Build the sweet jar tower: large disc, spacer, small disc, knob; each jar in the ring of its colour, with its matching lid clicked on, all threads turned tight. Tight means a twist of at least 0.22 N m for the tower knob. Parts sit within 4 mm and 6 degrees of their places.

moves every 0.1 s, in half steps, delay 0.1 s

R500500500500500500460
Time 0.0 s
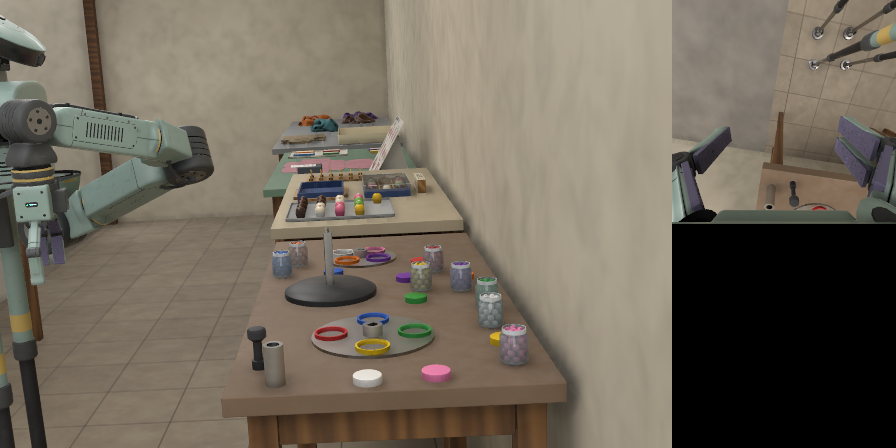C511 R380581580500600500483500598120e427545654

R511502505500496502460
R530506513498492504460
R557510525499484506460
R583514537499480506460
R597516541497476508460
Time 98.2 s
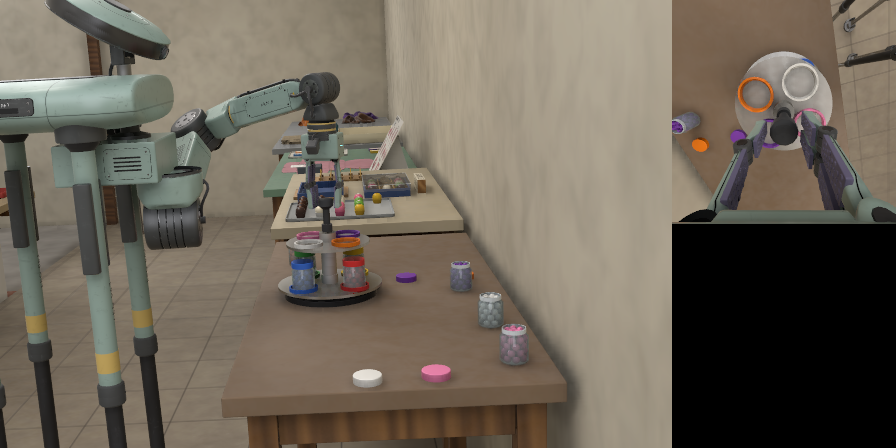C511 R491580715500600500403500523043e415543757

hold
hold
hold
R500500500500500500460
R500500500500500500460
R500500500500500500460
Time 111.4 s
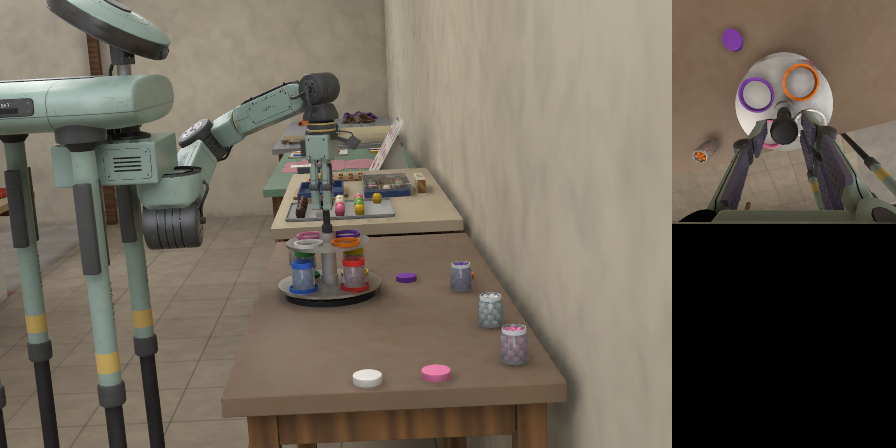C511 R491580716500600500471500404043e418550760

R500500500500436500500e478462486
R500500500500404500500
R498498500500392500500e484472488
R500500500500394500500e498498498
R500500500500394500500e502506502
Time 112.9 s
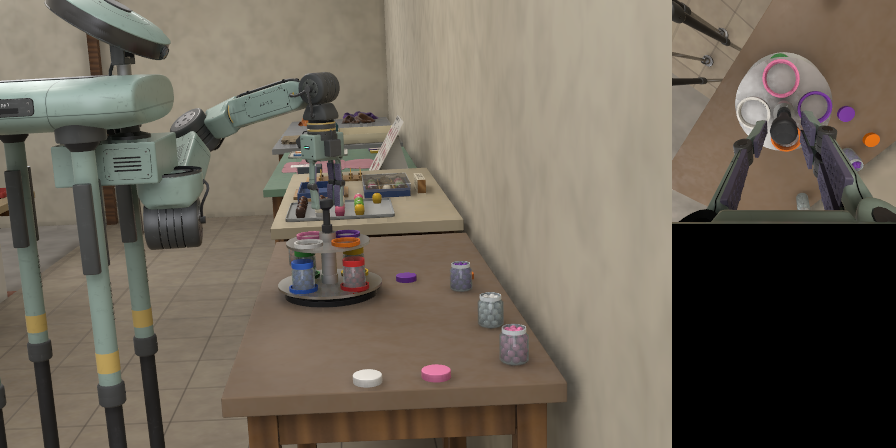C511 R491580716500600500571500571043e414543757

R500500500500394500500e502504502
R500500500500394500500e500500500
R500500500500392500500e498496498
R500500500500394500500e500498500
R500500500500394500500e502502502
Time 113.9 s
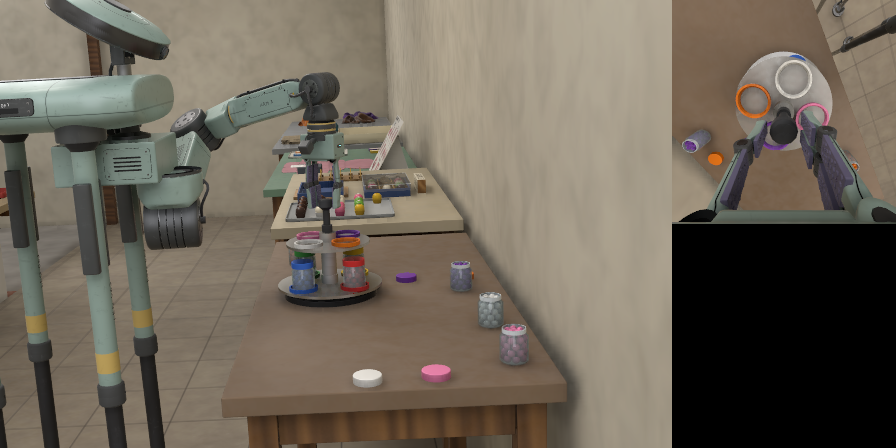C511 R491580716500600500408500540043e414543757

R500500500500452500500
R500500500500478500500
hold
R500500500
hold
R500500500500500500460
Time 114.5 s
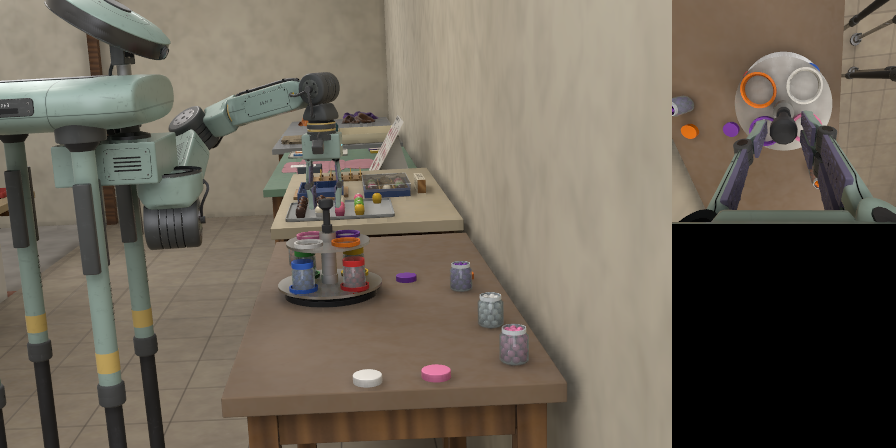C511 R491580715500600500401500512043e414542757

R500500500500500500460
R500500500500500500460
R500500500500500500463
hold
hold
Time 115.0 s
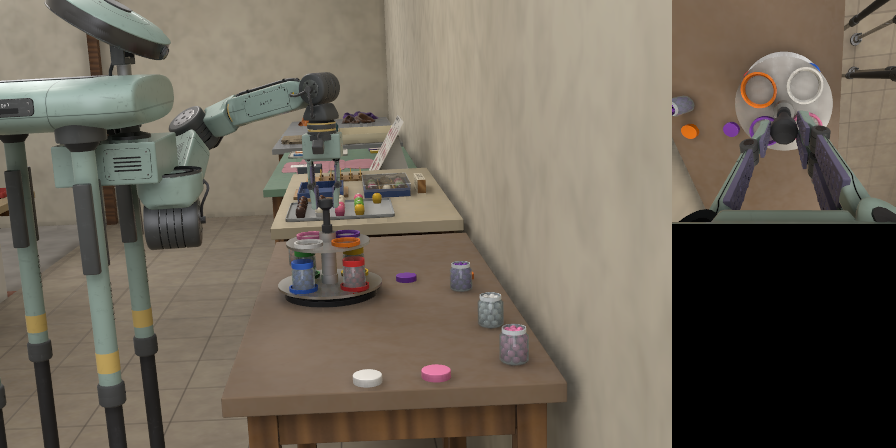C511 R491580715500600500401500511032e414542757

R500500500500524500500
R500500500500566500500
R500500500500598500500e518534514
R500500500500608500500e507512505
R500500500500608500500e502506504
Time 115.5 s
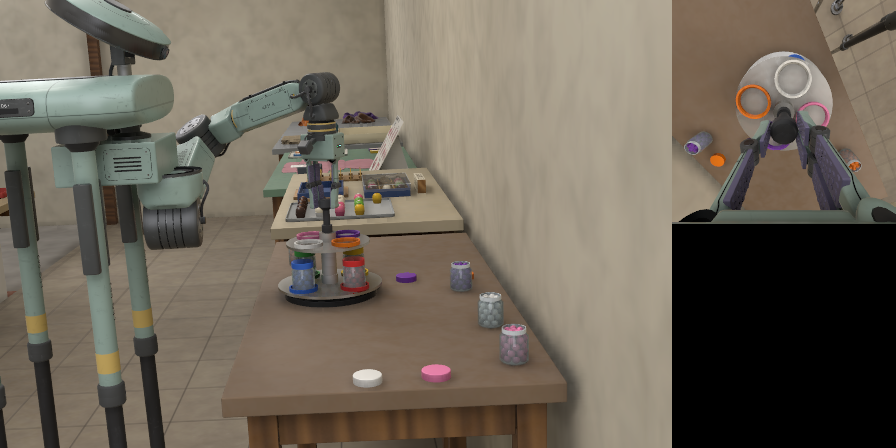C511 R491580715500600500419500559032e417547759

R500500500500610500500e502504502
R500500500500608500500e500502500
R500500500500610500500e500500500
R500500500500608500500e498498500
R500500500500608500500e496492496
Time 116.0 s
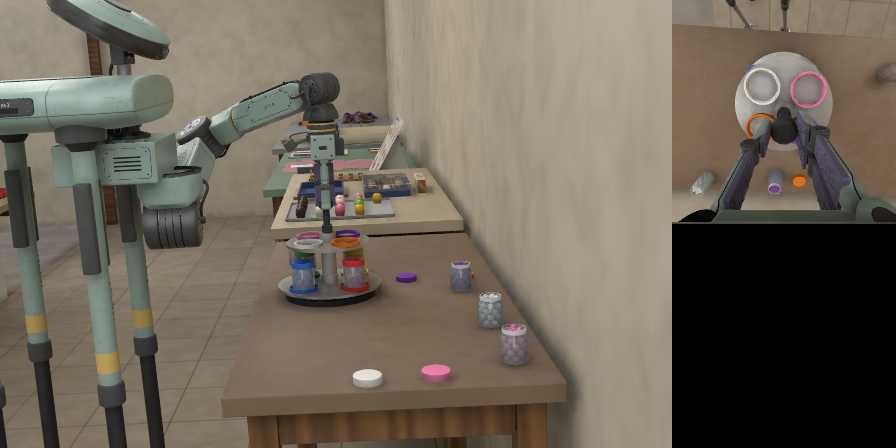C511 R491580715500600500504500600032e417548759

R500500500500612500500e502506502
R500500500500610500500e504506502
R500500500500608500500e498498500
R500500500500610500500e498494498
R500500500500608500500e500500500
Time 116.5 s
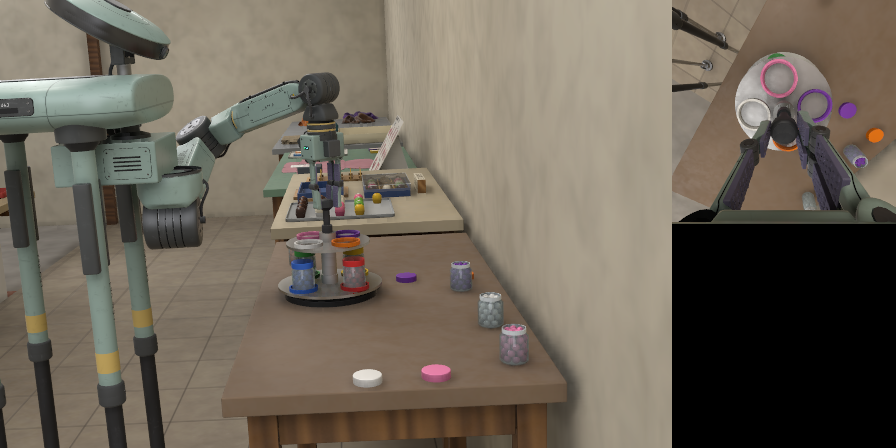C511 R491580715500600500587500550032e417548759

R500500500500608500500e500498498
R500498500500610500500e502502500
R500498500500608500500e504504502
R500498500500598500500e498496498
R500498500500578500500e500498500
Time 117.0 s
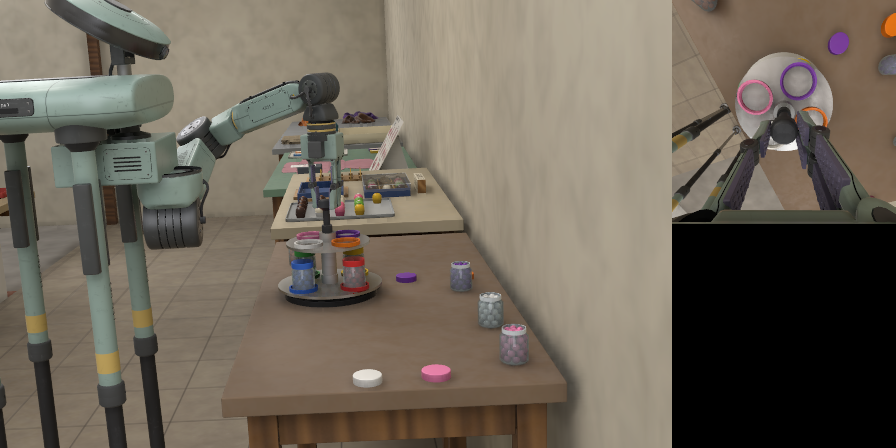C511 R491580715500600500590500456032e417548759

R500498500500562500500e500500500
R500498500500556500500e498494498
R500498500500544500500
R500498500500522500500
hold
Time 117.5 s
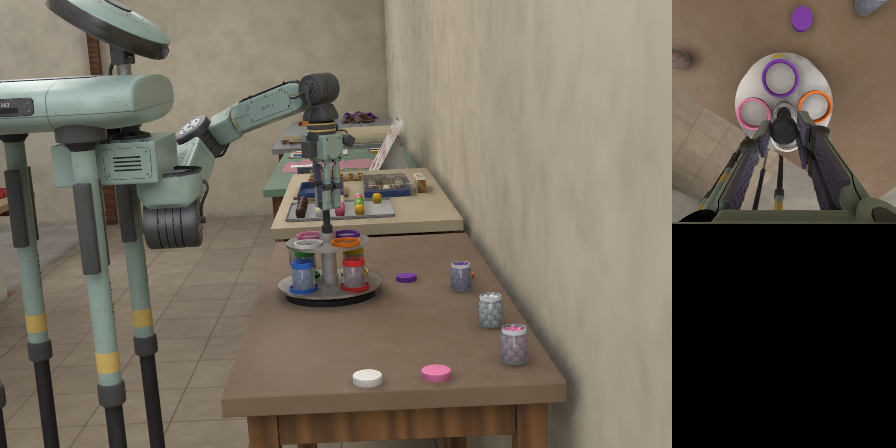C511 R491580716500600500559499420032e417548759

hold
hold
hold
R498498500502504500530
hold
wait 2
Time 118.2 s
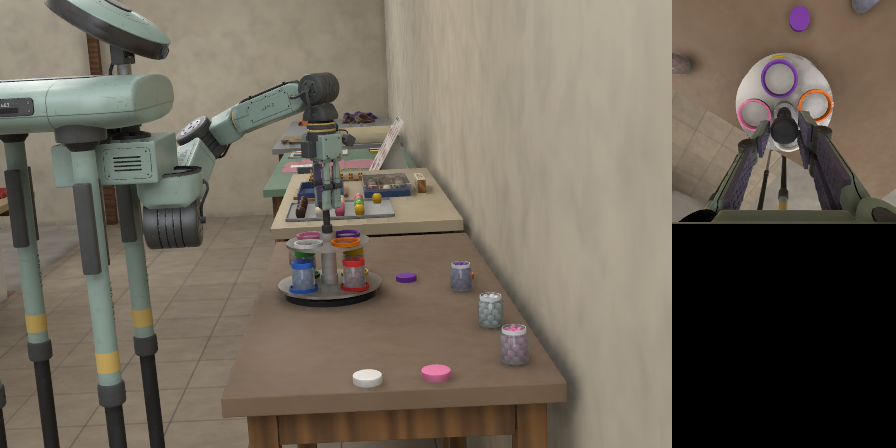C511 R491580716500600500557500418039e417548759

hold
hold
hold
hold
R500490498
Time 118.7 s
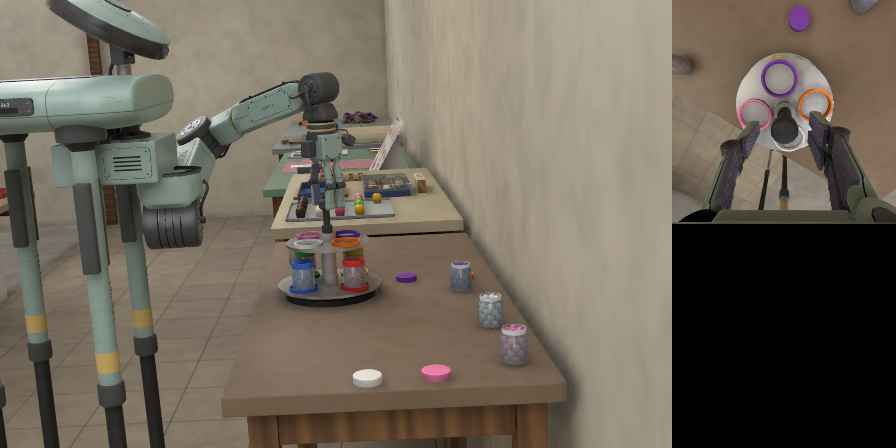C511 R491580716500600500557500418062e417548759

R500472498e501482492
R500460500e501476490
R500456502e503476490
R500466500e505482491
R502484500
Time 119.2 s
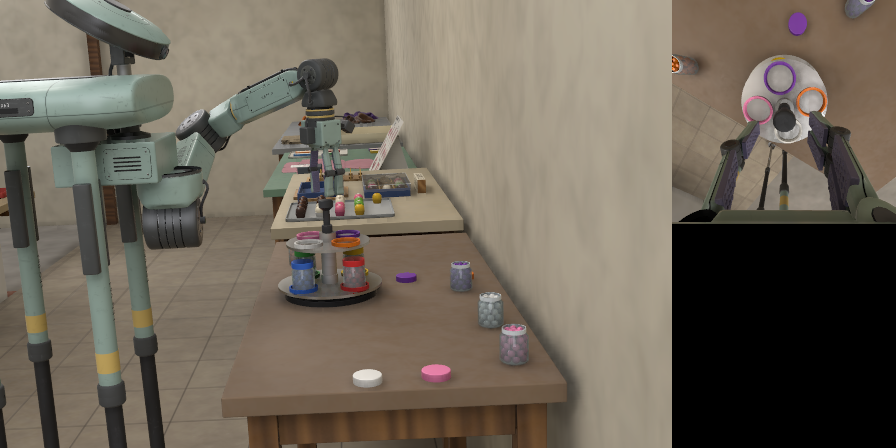C511 R491572716500600500557500418062e418544758

R500496500
R500500500
hold
Re506508503
Re517522508
hold
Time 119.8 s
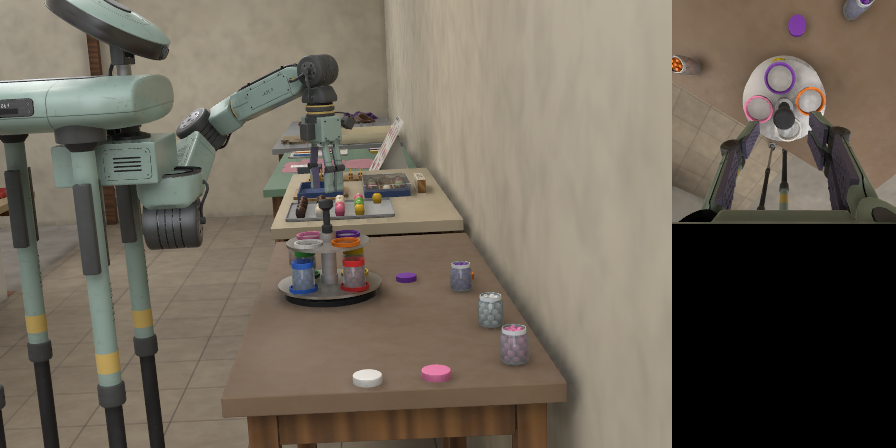C511 R491570715500600500557500418062e418544757

Re511512505
hold
hold
hold
B499499500
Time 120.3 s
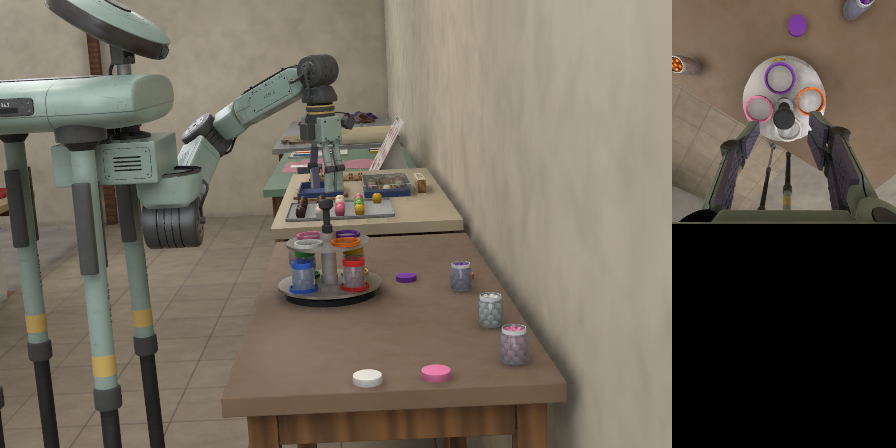C511 R491571715500600500557500418062e421547758

B499493500
B499484500
B499475500
B499469499
B498465499
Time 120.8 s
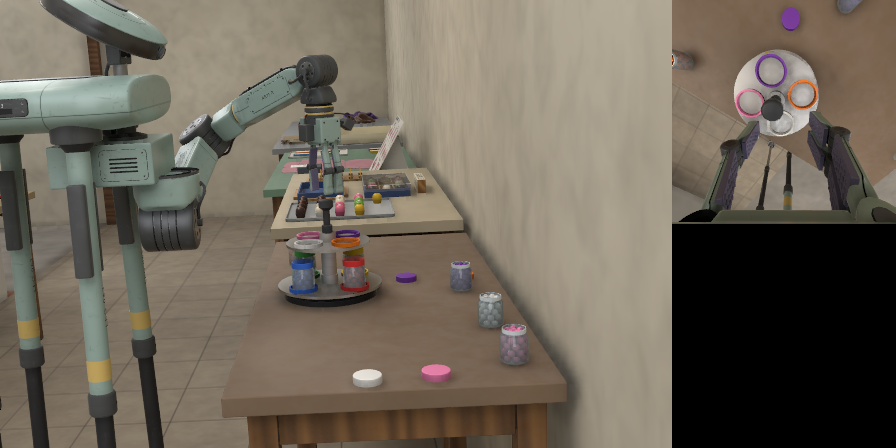C511 R490571708500600500557500418062e420547753

B498464500
B498465500
B499469500
B499475499
B499483500
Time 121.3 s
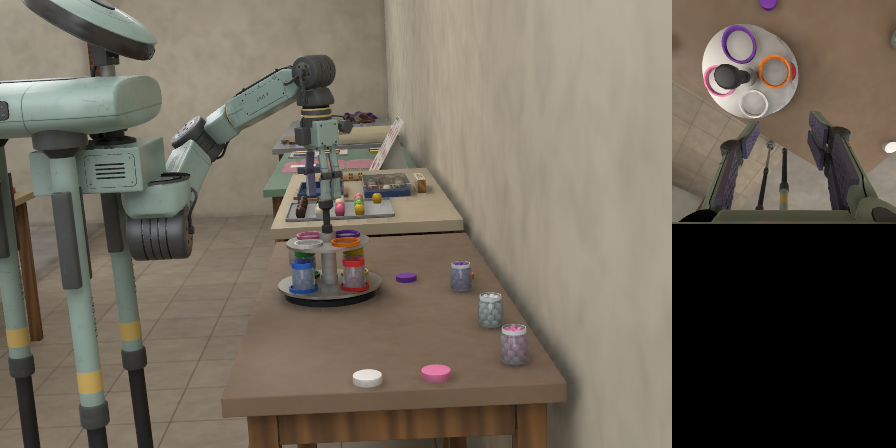C511 R489570689500600501557500418062e419547734

B499492500
hold
hold
hold
hold
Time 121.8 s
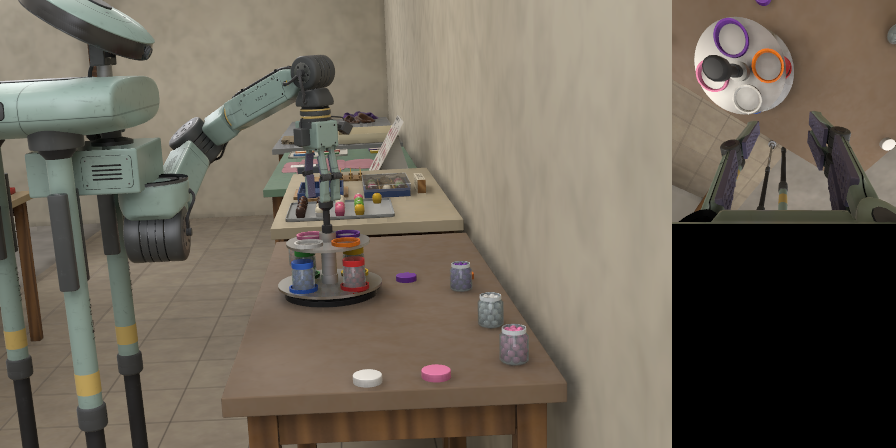C511 R489571687500600500557500418062e419547730

hold
hold
R504508481500496500500e497482492
R507516459500492500500e503472488
R510528432500488500500e525478487
R516540412500484500500e551490490
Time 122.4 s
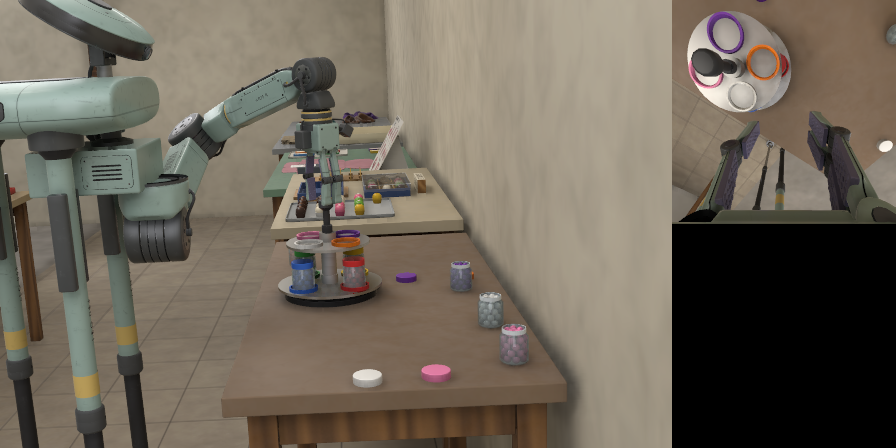C511 R490572683500600500559500419062e419544728

R518546399500482500500e565492486
R518546395500482500500e583504484
R518546395498482500500
R518546395498482498500e591506471
R518546395498482498500e594508463
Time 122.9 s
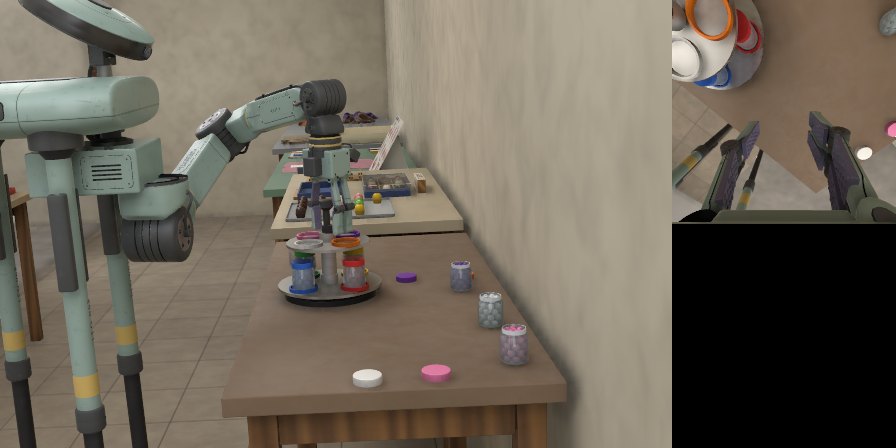C511 R494584657499600501571501430062e437542724

R518546395498482498500e600518458
R520548395498482500500e603520450
R518546397498482500500e602526440
R518544397498482498500e595528434
R520546395500482498500
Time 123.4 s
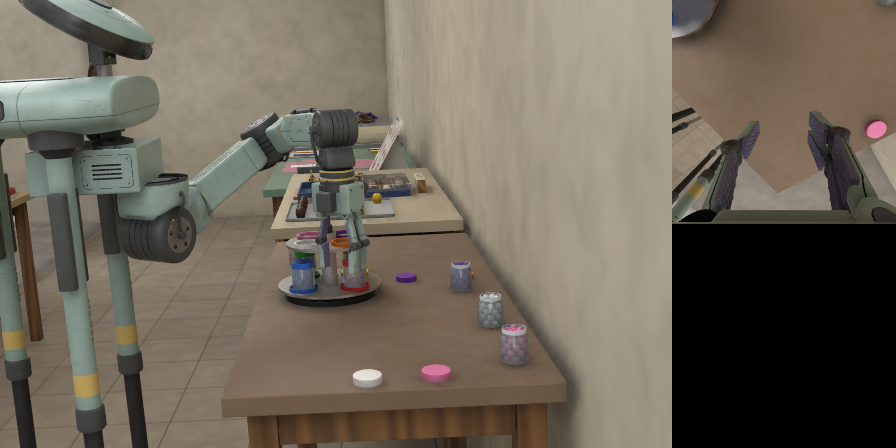C511 R499596629499600501582501442062e464546711

R520546395500482498500
R520546395498482498500e579530416
R520546395498482498500e575538415
R518548397498482500500e562526410
R518550397498484500500e552518407
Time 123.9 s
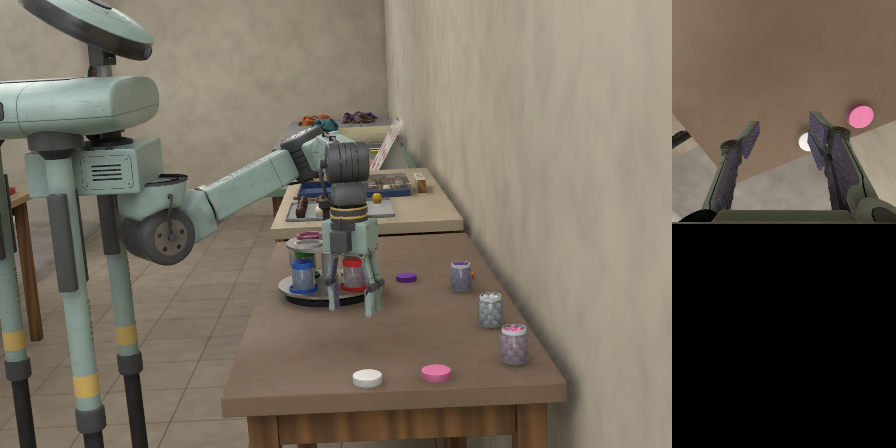C511 R504608602500600501590501457062e485552690

R517552407498490498500e541520417
R513548438498494498500e526520447
R508542469
R505524491
R502508498
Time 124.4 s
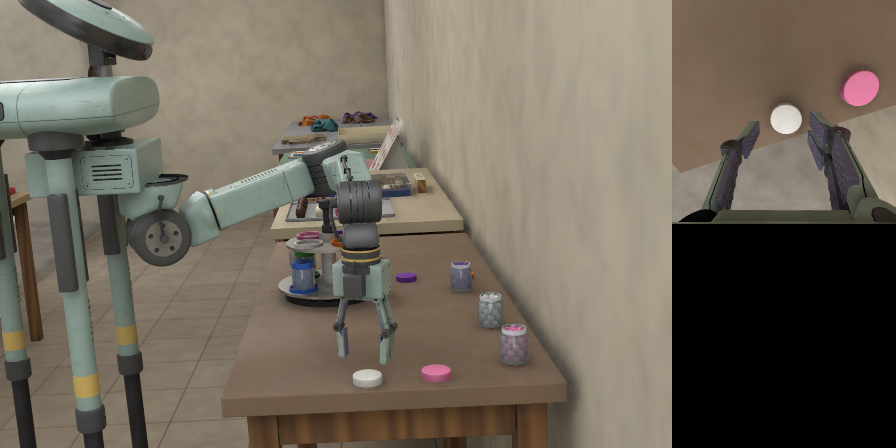C511 R507621582499600501594501465062e495557671

hold
hold
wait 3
R502500502
hold
hold
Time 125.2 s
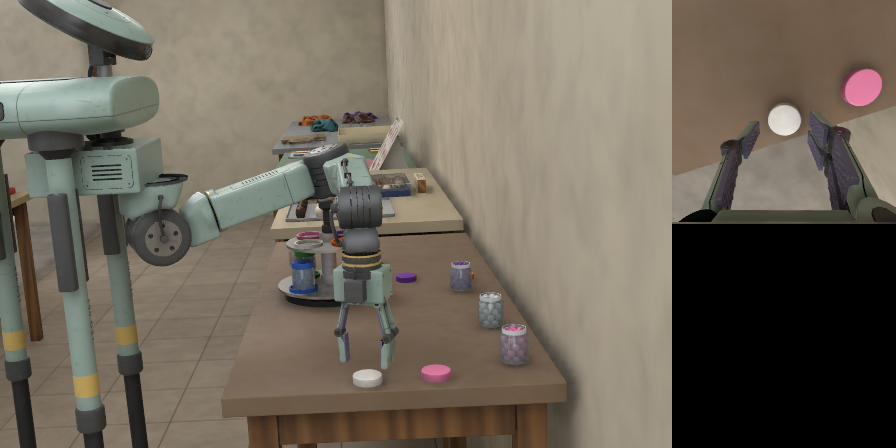C511 R507622582500600500594500465062e495557672

hold
R500518500
R502534498500502500500
R502538498
R500530500
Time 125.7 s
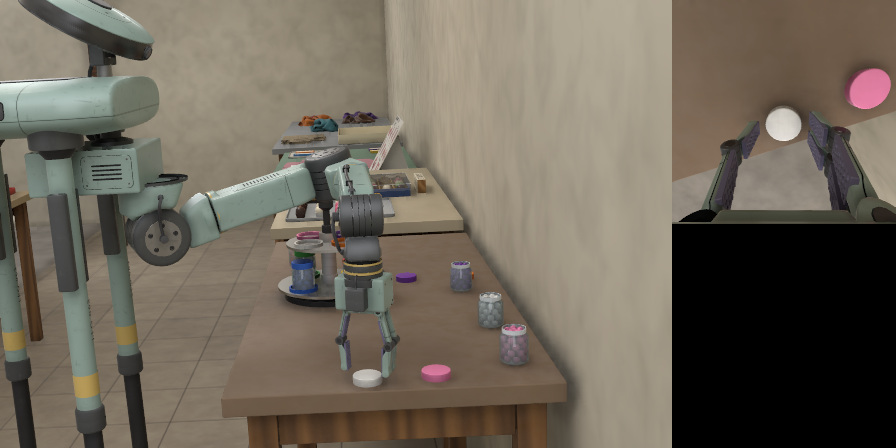C511 R508627582499600500593501464062e496559672

R498516502
R500506500
hold
R500500500
R500500500500500500460
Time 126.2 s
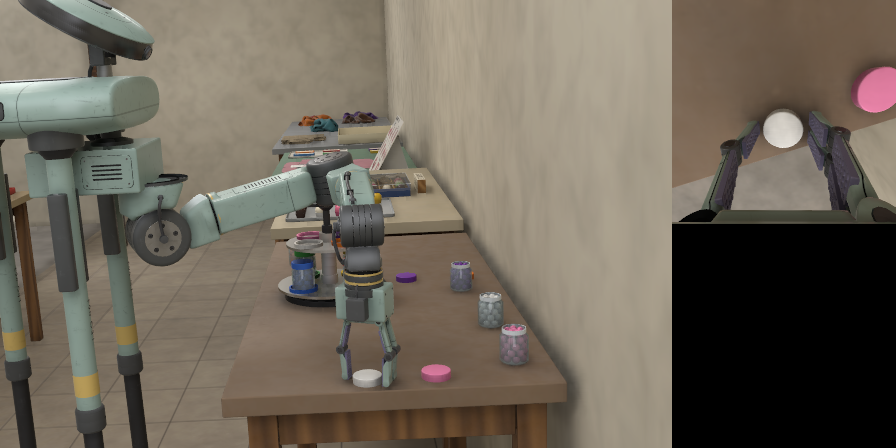C511 R508630582500600500593500464062e496562671

R500500500500500500460
R500500500500500500460
R500500500500500500460
R500500500500500500460
R500500500500500500490e498490500
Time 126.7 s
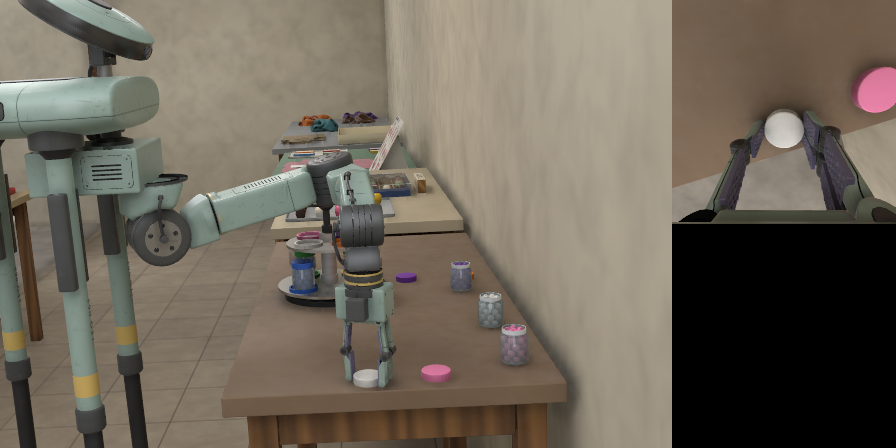C511 R508630582500600500593500464048e496562672

R500496502500500500490e498492500
R502480504500500500490e496488502
R509464509
R530448531
R550442552
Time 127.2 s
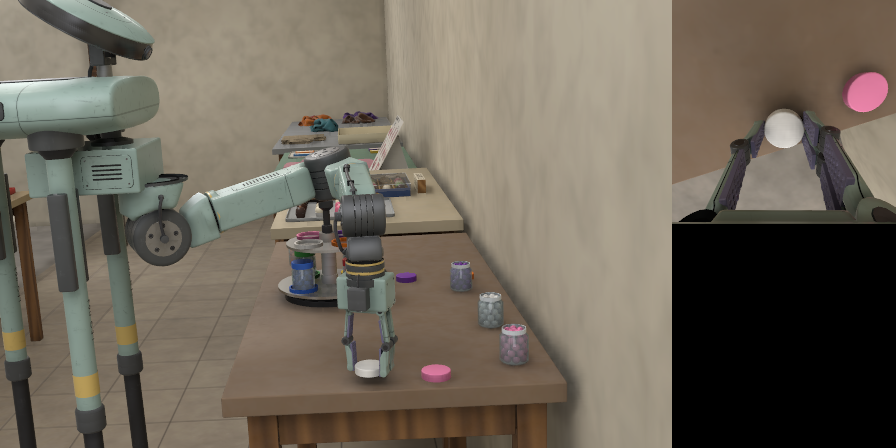C511 R509625583500600500593500464048e495559672

R567450571e477484547
R573468576e479490545
R578476579e481498543
R578478581e482498536
R578478581502498498500
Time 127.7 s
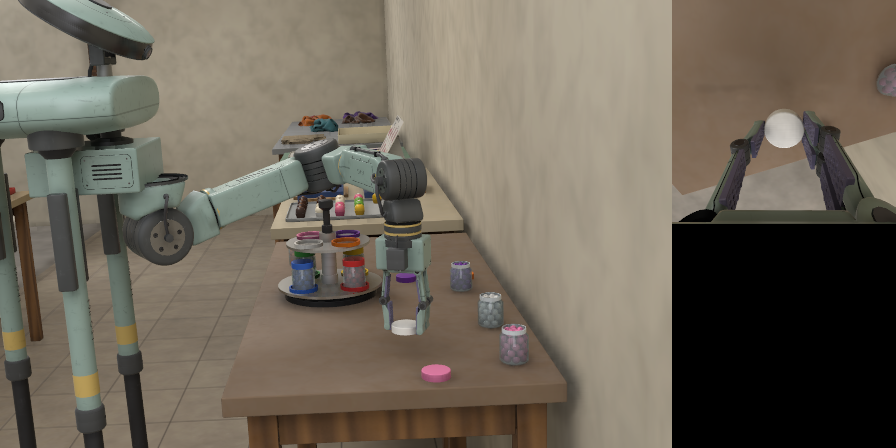C511 R527614603499600499593501464048e490556684

R578478579
R578478579
R576480580e491498513
R578480579e495496507
R578478579e500496498
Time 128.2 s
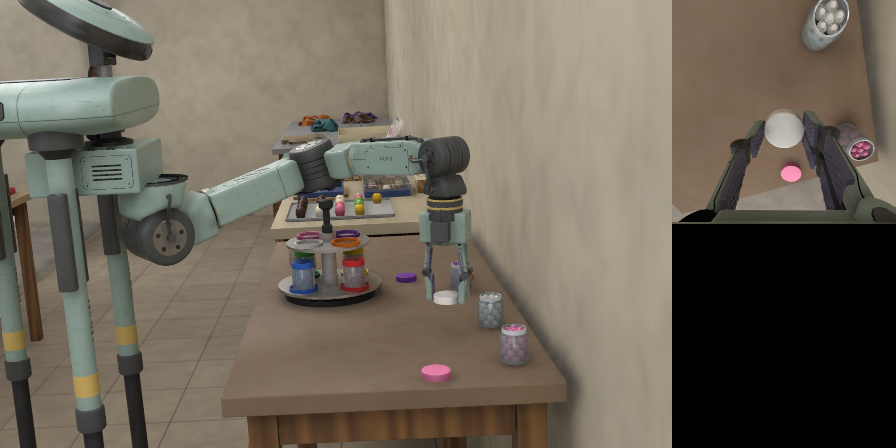C511 R548608624499600500594500465048e487557690

R578480579e505498491
R578482579e508500485
R569490570e510504483
R555500556e512508482
R534512534e509508489
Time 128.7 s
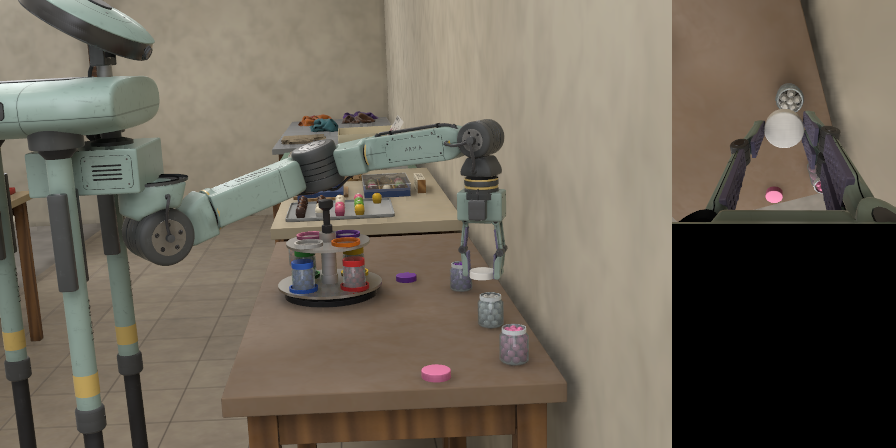C511 R567604644499600500594500465048e489557687

R513518511
R502514500
hold
hold
hold
hold
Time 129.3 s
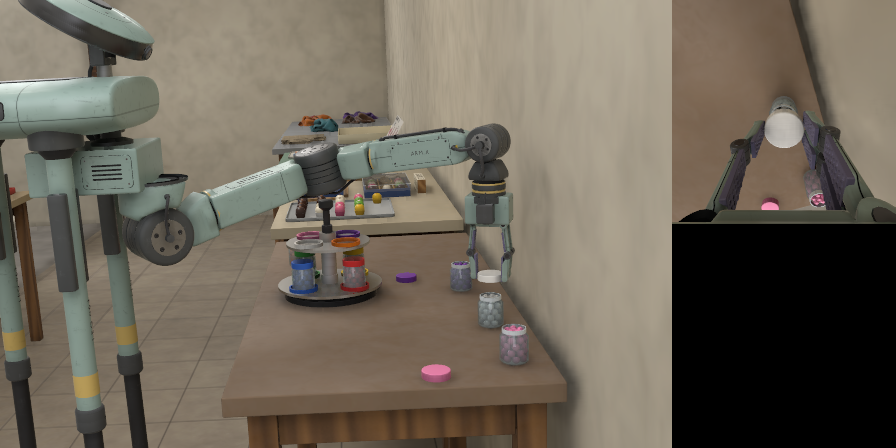C511 R570607647500600500594500465048e490559686

R500520500
R500538500
R500546500
R500544500
R500538500
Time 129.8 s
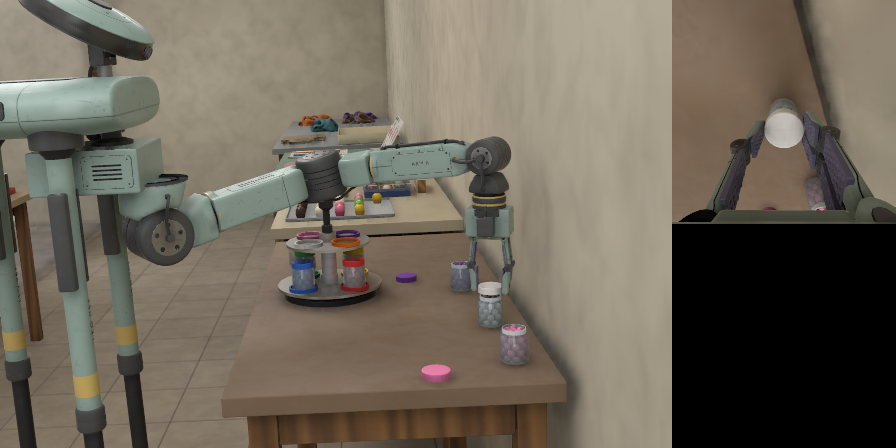C511 R570614647500600500594500465048e490562687

R500530500e497508506
R500522500
R500520500
R500504500
R500484500
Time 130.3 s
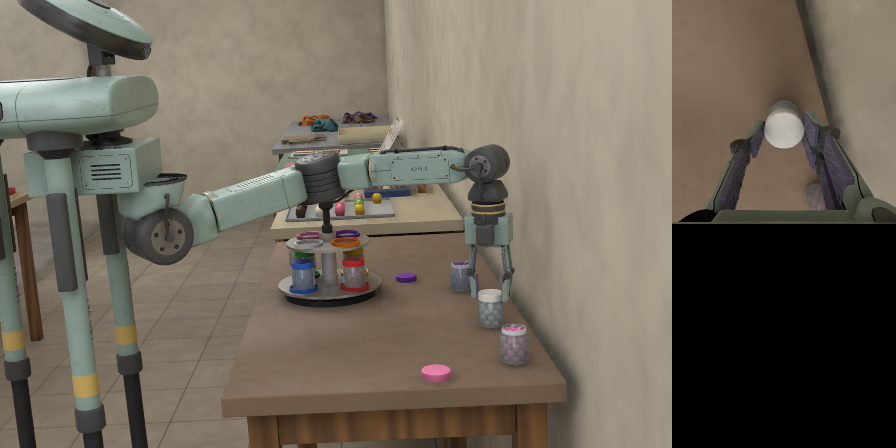C511 R570616647501600500594499465048e490564688

R500466500
R498456500
R500470500
hold
hold
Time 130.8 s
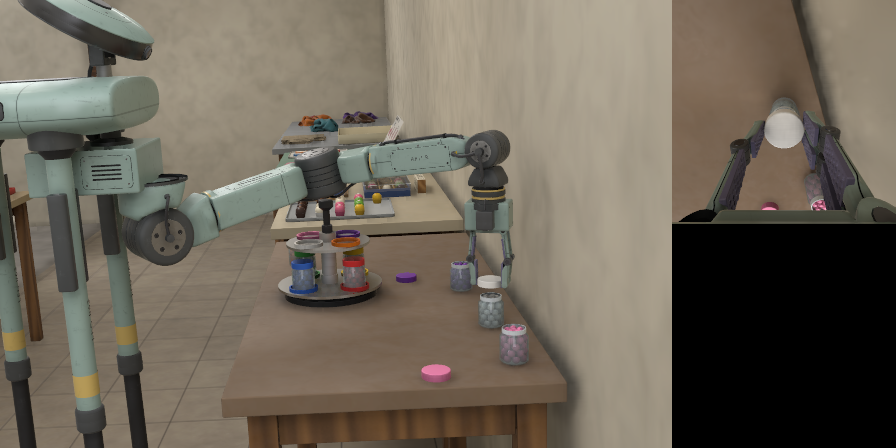C511 R570610647500600500594500465048e490561687

hold
hold
R498516500
R498532500
R498540500e499514508
R500534500e499510506
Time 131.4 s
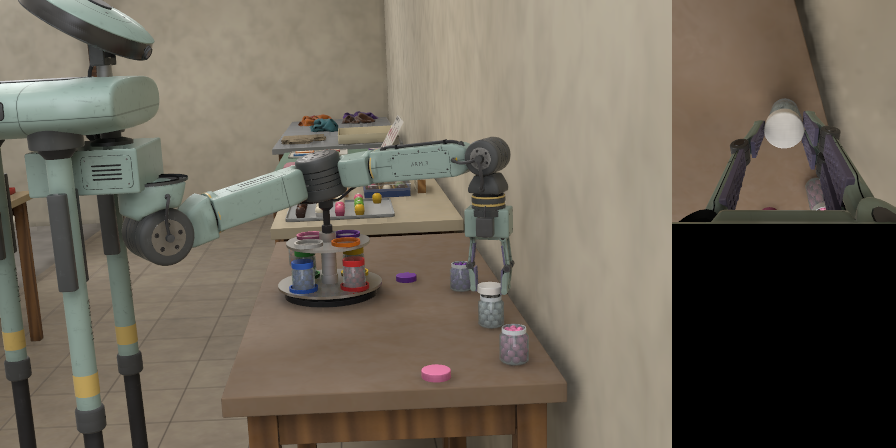C511 R570614647500600500594500465048e490563688

R500532500e500510504
R500528500
R500530500
hold
hold
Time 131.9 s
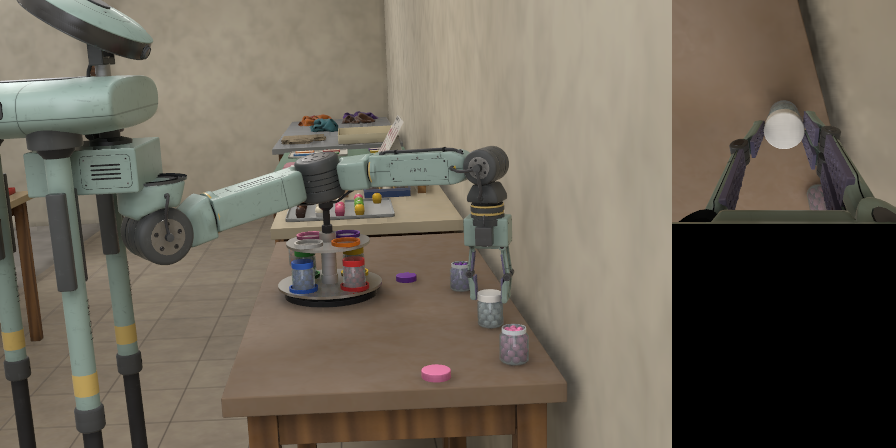C511 R570617647501600500594499465048e490564689

R500520500
R500502500
R500482500
R500462500
R500450500
R500468500
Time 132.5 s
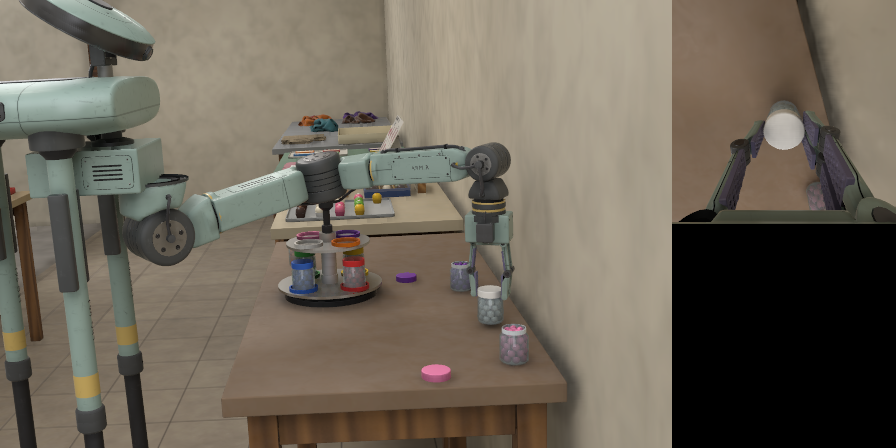C511 R570614647500600500594500465047e490563688

R500488500
hold
R500498500
hold
hold
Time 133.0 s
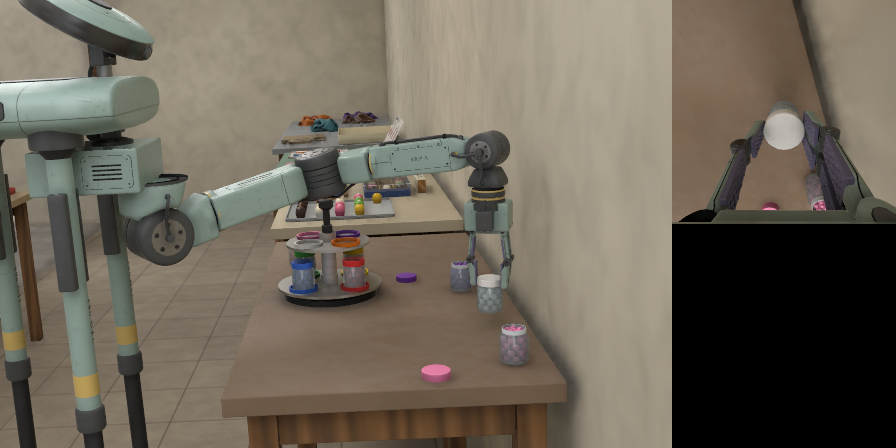C511 R570610647500600500594500465047e490561687

R486488500
R466474500e479480527
R434460504e460470551
R408456509e447468565
R397456512e439470568
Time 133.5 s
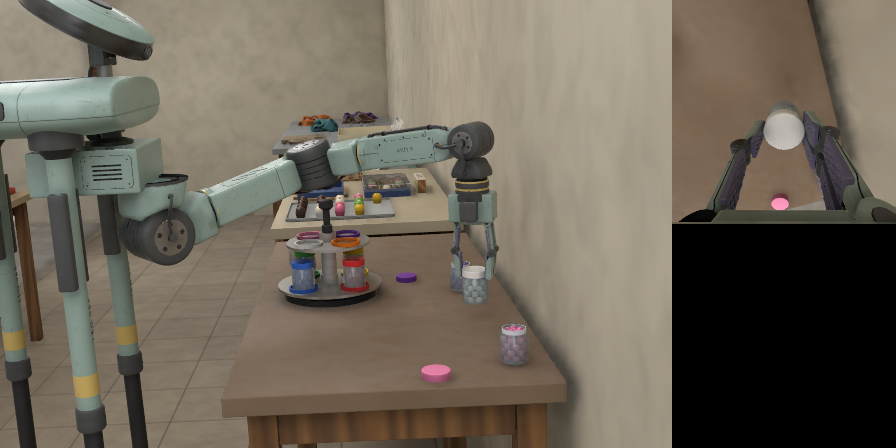C511 R560604648501600501594499465047e485557693

R393456517e435472566
R392456523e431474562
R397458530e430476557
R398456536e424478555
R398454542e419480552
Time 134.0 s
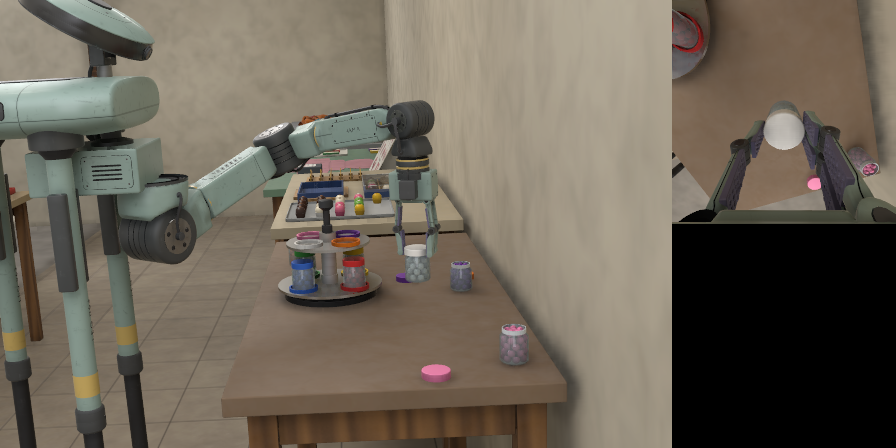C511 R532593653501600500594499465047e468550710

R403454548e417486548
R410454555e417490544
R413454563e412492541
R417456566e412498537
R420456572e411504533
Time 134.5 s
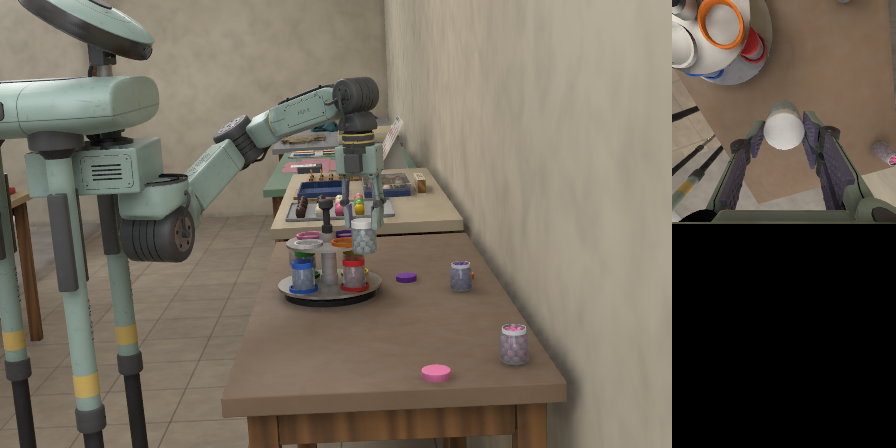C511 R508581667501600500594499465047e445546723

R424456577e402490524
R429456585e395480514
R436456588e400484508
R440462594e399484500
R443476595e407496501
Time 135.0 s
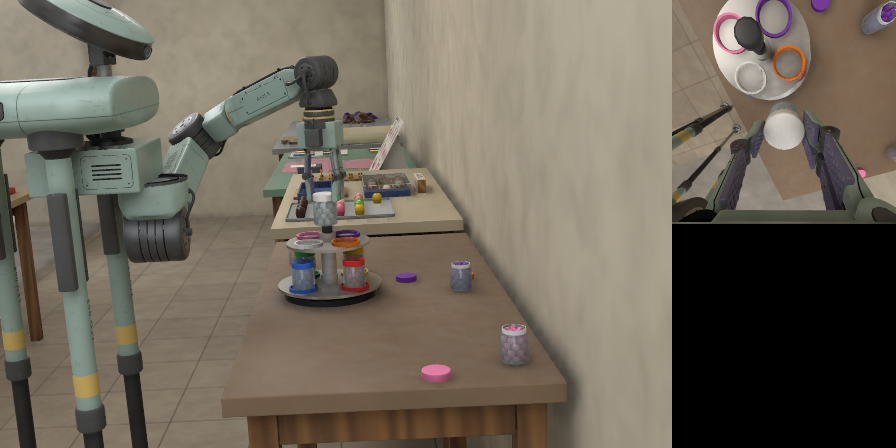C511 R489570688501600500594499465047e419544729

R455512584e419506499
R467550566e430516500
R482576538e452526506
R494580515e475536511
R498566504e489530509
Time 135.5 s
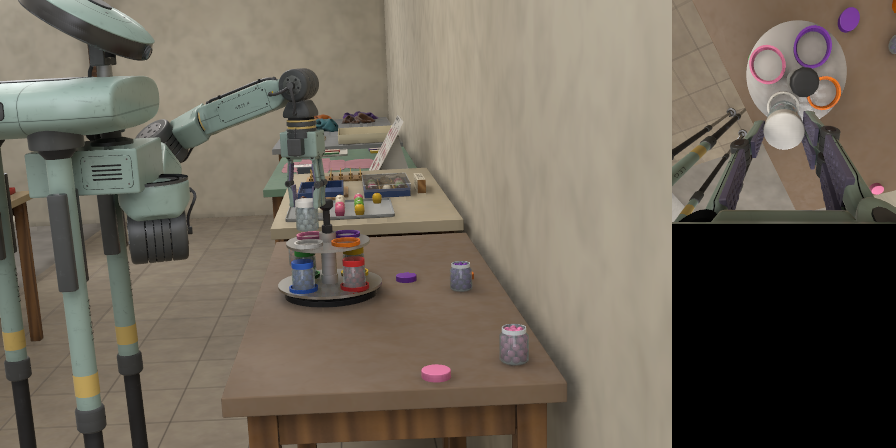C511 R480579705500600500594500465047e399547729

R500542500e495522507
R500516500e498508502
hold
hold
hold
R500506500500502502515
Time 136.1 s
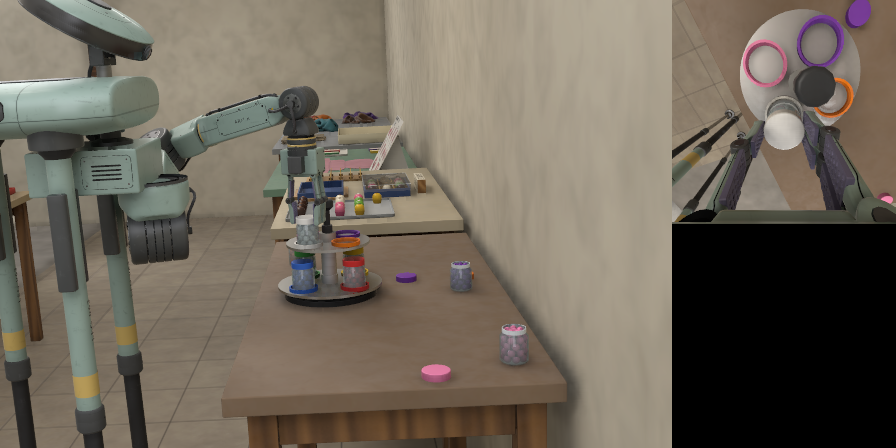C511 R480587705501600500594500465047e397551730

hold
hold
hold
hold
hold
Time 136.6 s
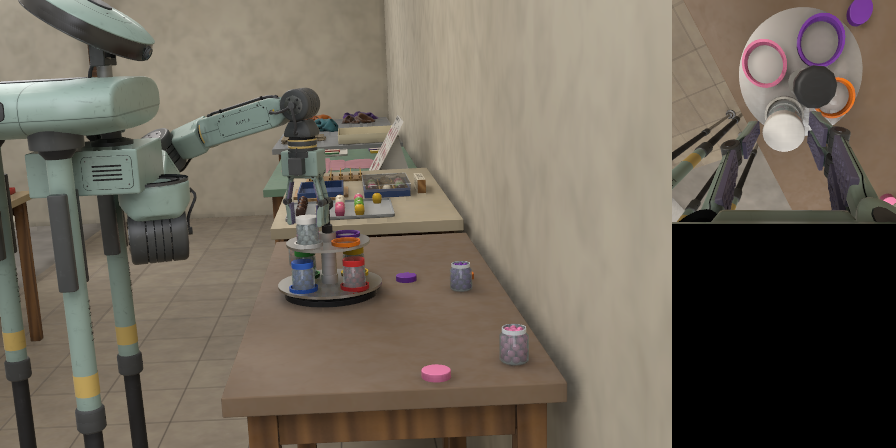C511 R480587705500600500593500464063e398552731

R502488500
R500470500
R504446498e507470491
R507418495e516456486
R524412483500498500500e543460489
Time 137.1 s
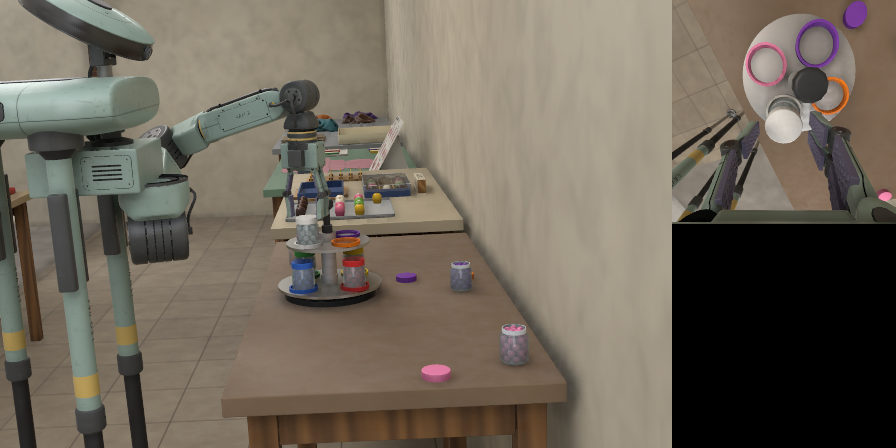C511 R480581705500600500593500464063e399549730

R549436468500494500500e574476495
R573472453500490500500e597492501
R584506444500486500500
R583530438500484500500e596504493
R583538432500484500500
